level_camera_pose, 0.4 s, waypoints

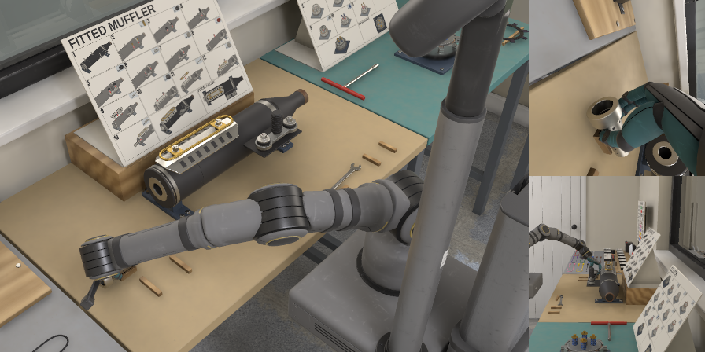R -306 984 840, 29 91 31, -74 0 68, 23, tips 13 20 104, 20 55 105, 6 56 105. Base. Camera 1828, 0 66 75, 100 0 0
R423746460529591531426500568023t500500500i500500500m500500500 B500500500

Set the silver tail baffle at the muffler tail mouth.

R430735495526592529426500567008t504532487i498483494m498485494
